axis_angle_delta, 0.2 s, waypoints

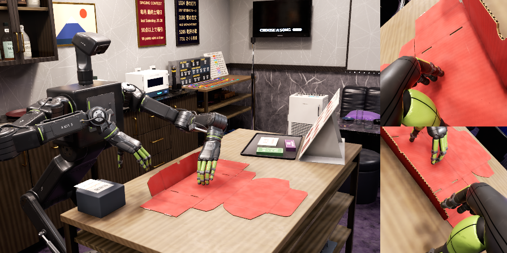R 386 -160 111, -8 15 -99, 89 45 0, 78, tips 16 2 126, 21 91 128, 4 100 125, -12 98 122, -28 99 105. L 560 65 21, 1 1 -100, -14 99 1, 94, tips 15 8 124, 21 -102 126, 4 -102 125, -12 -103 122, -28 -102 104. Base. Camera 1269 -1194 592, -51 82 -25, 85 52 -3

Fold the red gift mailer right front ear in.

right position: 0.0 0.0 -0.2; gripper: 8.2; thumb: -0.1 -0.3 -0.2; index: 0.0 0.3 -0.2; middle: 0.0 -0.5 0.0; ring: 0.0 -0.3 0.0; little: 0.0 -0.3 0.1
left position: -3.5 0.7 0.0; rotation: 0.04 1.00 -0.08 0.5; gripper: 9.6; thumb: 0.0 0.1 0.0; index: 0.0 0.1 0.0; middle: 0.0 -0.1 0.0; little: 0.0 0.0 0.0
base: 0.0 0.0 0.0
